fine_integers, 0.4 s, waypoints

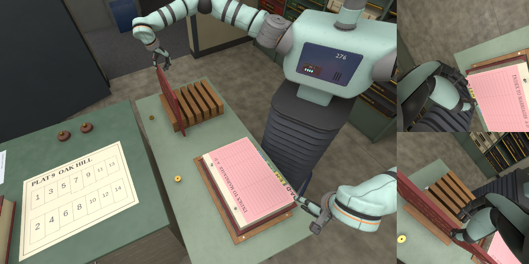R 311 -644 1158, 30 -17 -94, -81 47 -35, 22, tips 13 22 104, 18 57 105, 3 57 105. L 545 125 1109, -20 -76 -62, 18 -65 74, 30, tips 12 -18 104, 17 -60 105, 3 -60 105. Base. Camera 860 62 1736, -45 -43 -78, -60 80 -9
31133,-64387,115751,-14658,25346,-4534,2243,1257,2178,10424,1776,5688,10532,344,5674,10519,54527,12495,110906,22566,1001,-3268,2958,1246,-1828,10417,1749,-6048,10505,348,-6044,10503,0,0,0

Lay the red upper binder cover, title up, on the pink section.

31216,-64374,109856,-15669,27171,-91,2298,1267,2105,10419,1778,5683,10534,325,5709,10530,54538,12486,110901,22567,999,-3267,2955,1247,-1791,10407,1745,-6014,10509,350,-6063,10509,-2,0,5
